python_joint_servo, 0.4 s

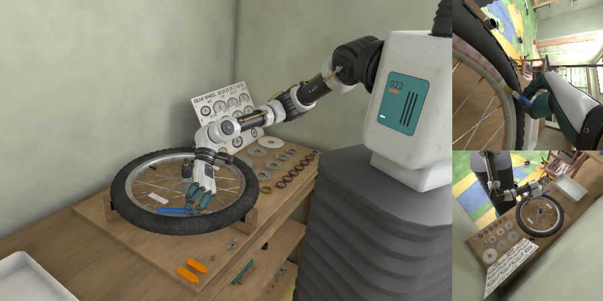R joints -15 53 113 87 -50 -102, 399 -311 914, 62 4 -78, -6 100 1, 8, tips 14 33 124, 23 56 126, 7 58 125, -10 43 56, -22 42 51. Torso joints 444. Base. Camera 645 387 1477, -40 -80 -45, -90 43 4
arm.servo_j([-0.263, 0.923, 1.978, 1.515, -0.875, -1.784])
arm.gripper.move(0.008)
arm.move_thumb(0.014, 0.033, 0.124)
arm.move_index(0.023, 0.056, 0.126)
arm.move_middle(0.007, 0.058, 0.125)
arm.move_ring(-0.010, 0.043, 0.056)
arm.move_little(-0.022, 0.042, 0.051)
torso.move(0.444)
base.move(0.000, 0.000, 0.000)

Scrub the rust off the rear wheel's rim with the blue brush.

arm.servo_j([-0.139, 0.734, 1.912, 1.147, -0.870, -1.470])
arm.gripper.move(0.000)
arm.move_thumb(0.017, 0.054, 0.117)
arm.move_index(0.021, 0.044, 0.121)
arm.move_middle(0.006, 0.048, 0.120)
arm.move_little(-0.021, 0.041, 0.052)
